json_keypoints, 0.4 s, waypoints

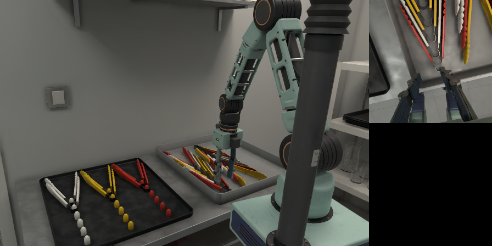R 399 9 93, 1 1 -100, 19 -98 -1, 50. Base. Camera -447 525 614, 88 -36 -31, -37 -93 3
{"arm": {"points": [398.2, 7.7, 213.2, 392.8, 43.0, 93.4, 405.9, -25.5, 92.9]}, "base": [0.0, 0.0, 0.000]}

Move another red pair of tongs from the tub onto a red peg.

{"arm": {"points": [395.6, -11.2, 202.6, 390.2, 23.3, 82.6, 403.2, -45.2, 82.6]}}
